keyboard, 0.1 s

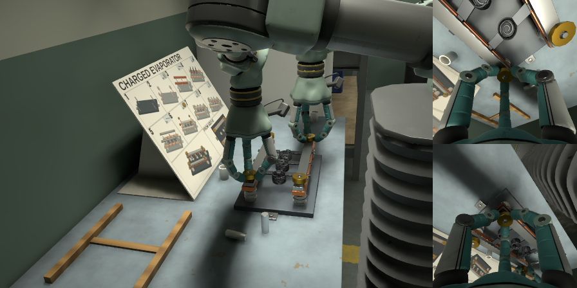R 199 364 863, 0 100 0, 0 0 -100, 22, tips 0 -19 145, 17 9 145, -17 10 145. L 40 365 693, 0 100 0, 87 0 -50, 22, tips 0 19 145, 16 -10 146, -16 -10 145. Base. Camera 1289, -3 39 92, 100 8 0

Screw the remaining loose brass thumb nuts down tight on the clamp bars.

R> e6 x15 L> e6 x15 middle -1 0 0
